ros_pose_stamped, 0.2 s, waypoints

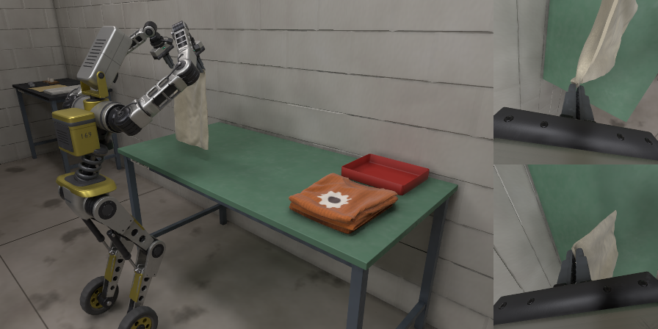R 501 -167 1272, 49 -4 -87, -87 6 -50, 4. L 520 82 1273, 50 -4 -87, -87 7 -50, 2. Base. Camera -741 -1546 1506, 69 62 -36, 66 -75 -2
right_pose: {position: {x: 0.5007, y: -0.1671, z: 1.2725}, orientation: {x: -0.659, y: 0.707, z: -0.188, w: 0.175}}
right_gripper: {position: 0.0038}
left_pose: {position: {x: 0.5198, y: 0.0820, z: 1.2728}, orientation: {x: -0.657, y: 0.709, z: -0.189, w: 0.174}}
left_gripper: {position: 0.0023}
base: {forward: 0.0000, left: 0.0000, turn_left: 0.000}

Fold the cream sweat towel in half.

right_pose: {position: {x: 0.5002, y: -0.1685, z: 1.2725}, orientation: {x: -0.659, y: 0.707, z: -0.188, w: 0.176}}
right_gripper: {position: 0.0000}
left_pose: {position: {x: 0.5194, y: 0.0816, z: 1.2728}, orientation: {x: -0.656, y: 0.709, z: -0.189, w: 0.175}}
left_gripper: {position: 0.0000}
